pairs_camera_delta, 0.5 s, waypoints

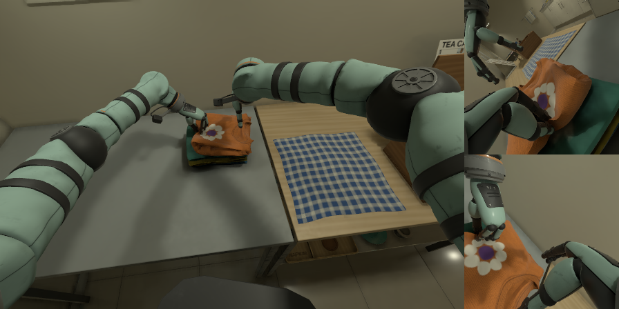R 19 -128 653, 2 63 78, -13 -77 62, 81, tips 13 -11 103, 18 89 104, 4 89 105. L -113 -84 727, 8 60 80, -100 5 6, 0, tips 13 -29 105, 18 -42 105, 4 -40 105. Base. Head 8 46. Camera 596, -1 -62 -78

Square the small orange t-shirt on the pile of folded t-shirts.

R: position x=+0 y=+0 z=+0 thumb thumb_x=+0 thumb_y=+0 thumb_z=+0 index index_x=+0 index_y=+0 index_z=+0 middle middle_x=+0 middle_y=-1 middle_z=+0 | L: position x=-2 y=+0 z=-4 rotation rx=+0.2 ry=-0.1 rz=-0.9 thumb thumb_x=+5 thumb_y=-41 thumb_z=-24 index index_x=-3 index_y=+24 index_z=-14 middle middle_x=+1 middle_y=+14 middle_z=-8 | base forward=+0 left=+0 turn_left=+0.0 | head pan=-0.1 tilt=+0.0
